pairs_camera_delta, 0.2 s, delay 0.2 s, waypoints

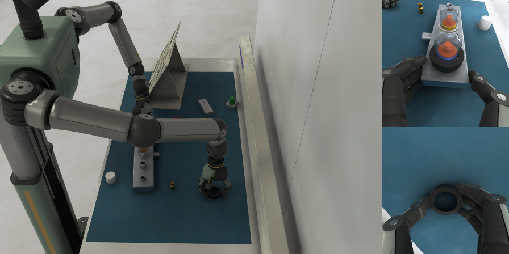R 91 245 1505, 1 75 66, -96 -18 21, 51, tips 0 -34 145, 23 27 146, 0 35 147, -23 27 146. L -208 33 1730, 9 94 -32, -100 8 -6, 76, tips 0 47 146, 23 -39 147, 0 -46 147, -23 -46 147. Base. Camera 2095, -1 -75 -66

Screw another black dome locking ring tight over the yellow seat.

R: position x=-3 y=-29 z=-24 rotation rx=-0.2 ry=-6.1 rz=-5.3 grip=-14 thumb thumb_x=+0 thumb_y=+10 thumb_z=-2 index index_x=+0 index_y=-4 index_z=-1 middle middle_x=+0 middle_y=-10 middle_z=-1 ring ring_x=+0 ring_y=-4 ring_z=-1 | L: position x=-1 y=+0 z=+0 rotation rx=+0.0 ry=+0.2 rz=-0.2 grip=-15 thumb thumb_x=+0 thumb_y=-5 thumb_z=+0 index index_x=+0 index_y=+2 index_z=+0 middle middle_x=+0 middle_y=+8 middle_z=+0 ring ring_x=+0 ring_y=+8 ring_z=+0 | base forward=+0 left=+0 turn_left=+0.0
